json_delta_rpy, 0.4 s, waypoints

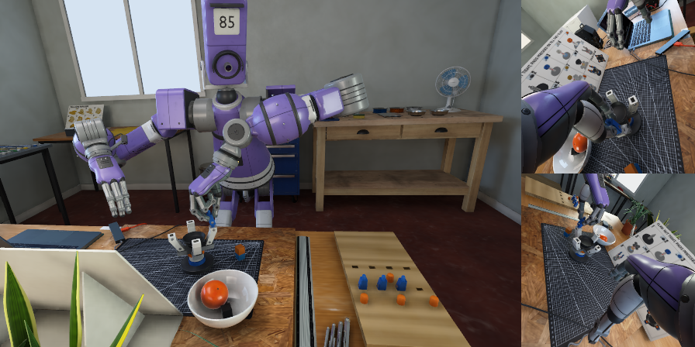R 416 -258 171, 0 -1 -100, 70 71 -1, 96, tips 15 -12 123, 21 106 124, 4 106 125, -13 107 122. L 448 7 156, -4 5 -100, -58 81 6, 8, tips 15 -34 124, 24 -57 126, 6 -57 125, -11 -44 55. Base. Camera 1081 223 479, -94 -11 -32, -11 99 -4

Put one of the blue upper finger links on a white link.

{"right": {"position": {"x": 0.1, "y": -0.1, "z": 0.2}, "thumb": {"thumb_x": -0.1, "thumb_y": 0.1, "thumb_z": 0.0}, "index": {"index_x": 0.1, "index_y": -0.1, "index_z": 0.0}, "middle": {"middle_x": -0.1, "middle_y": -0.1, "middle_z": 0.0}, "ring": {"ring_x": 0.0, "ring_y": -0.1, "ring_z": 0.0}}, "left": {"position": {"x": 0.2, "y": 0.2, "z": -9.1}, "rotation": {"roll": 0.4, "pitch": 0.3, "yaw": 0.5}, "grip": 0.00, "thumb": {"thumb_x": 2.5, "thumb_y": -8.4, "thumb_z": -2.3}, "index": {"index_x": -1.1, "index_y": 7.1, "index_z": -2.7}, "middle": {"middle_x": 0.0, "middle_y": 2.1, "middle_z": -1.0}, "ring": {"ring_x": 0.0, "ring_y": 0.0, "ring_z": -0.1}}, "base": {"forward": -0.1, "left": 0.0, "turn_left": 0.0}}
